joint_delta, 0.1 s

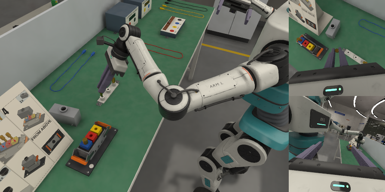R joints 30 54 -19 104 -33 87 -76, 341 -148 308, -33 94 -7, 93 33 14, 128. L joints 61 59 -51 90 -133 99 79, 544 505 141, 24 41 -88, 87 -49 1, 16. Torso joints 370. Base. Camera 4 877 753, 45 -54 -71, -74 -67 4

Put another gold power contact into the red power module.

L483555518513516514532492 B500500500
